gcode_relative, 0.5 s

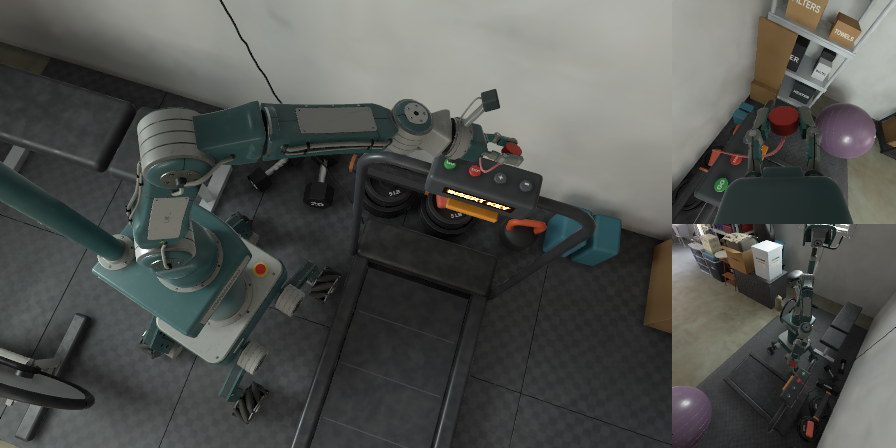R 451 -513 1222, 44 -85 -29, -79 -52 33, 30. Base. Camera -36 -465 2000, 26 17 -95, 53 -85 -1

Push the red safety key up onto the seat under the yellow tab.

G91 G1 X-78.7 Y-12.7 Z-29.9 A2.5 B-1.3 C20.2 S20.3
